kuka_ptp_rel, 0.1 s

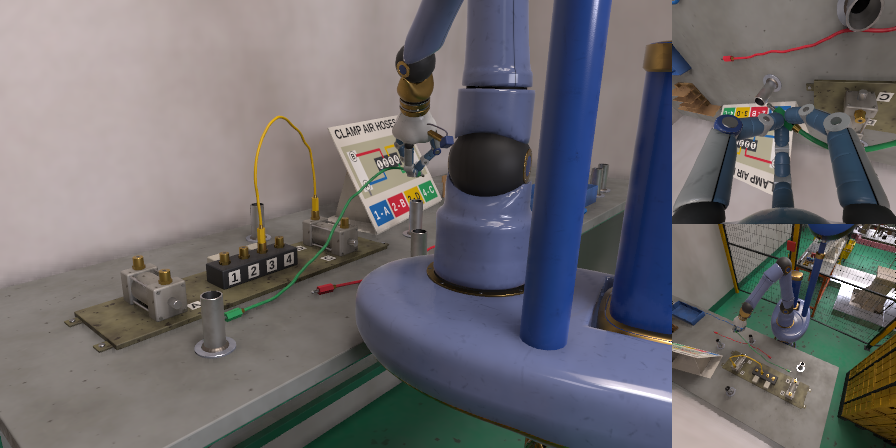R joints 89 3 44 132 -34 23 -55, 318 -328 204, 17 -44 -88, 79 60 -14, 6, tips 0 -9 141, 13 2 142, -11 3 143. Torso joints 591. Base. Camera -154 749 428, 51 -81 -29, -85 -53 -1

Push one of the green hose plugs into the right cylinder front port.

PTP_REL {A1 2.32, A2 -0.27, A3 0.94, A4 -0.19, A5 14.82, A6 -0.50, A7 -11.35}
GRIP(0.0)
